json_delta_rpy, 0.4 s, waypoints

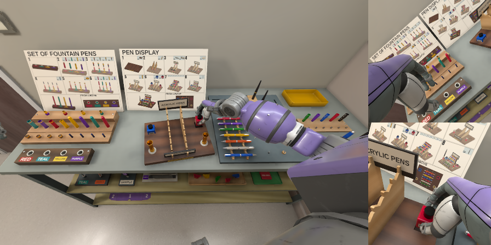R 506 -263 66, 9 35 -93, 98 -19 2, 30, tips 15 24 124, 23 69 125, 6 69 125, -10 43 56. L 472 366 267, 0 0 -100, -86 50 0, 28, tips 15 -25 124, 24 -68 125, 6 -68 125, -10 -40 66. Base. Head -21 50. Camera 100 -27 590, 60 -23 -77, -36 -93 0

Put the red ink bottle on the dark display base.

{"right": {"position": {"x": -1.7, "y": 0.1, "z": -6.2}, "rotation": {"roll": 5.8, "pitch": -7.9, "yaw": 0.5}, "grip": 0.16, "thumb": {"thumb_x": 2.1, "thumb_y": 25.1, "thumb_z": -7.7}, "index": {"index_x": -1.4, "index_y": -12.8, "index_z": -3.3}, "middle": {"middle_x": -0.4, "middle_y": -12.8, "middle_z": -4.8}, "ring": {"ring_x": 0.0, "ring_y": 0.0, "ring_z": -0.1}}, "left": {"position": {"x": -0.2, "y": -0.4, "z": -0.3}, "thumb": {"thumb_x": 0.1, "thumb_y": 0.1, "thumb_z": 0.0}, "index": {"index_x": 0.0, "index_y": 0.2, "index_z": -0.8}, "middle": {"middle_x": 0.0, "middle_y": -0.1, "middle_z": 0.1}, "ring": {"ring_x": 0.0, "ring_y": 0.0, "ring_z": 0.1}}, "head": {"pan": 0.1, "tilt": -0.1}}
